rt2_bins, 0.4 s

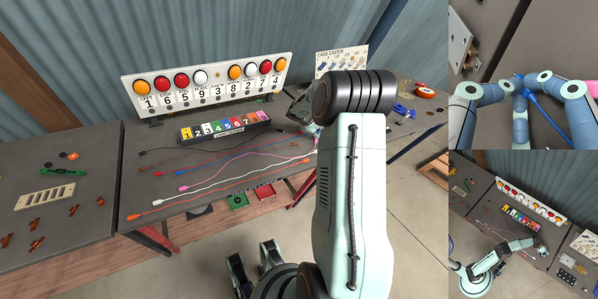R 470 -447 15, 2 -75 -67, -3 67 -75, 6, tips 0 -9 143, 11 2 144, -12 2 145. Base. Head -18 50. Camera 54 186 567, 61 -20 -76, -31 -95 0

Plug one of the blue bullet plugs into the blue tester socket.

0 135 160 169 151 119 112 231 128 128 128 128 128 128 129 129 128 128 128 128 128 128
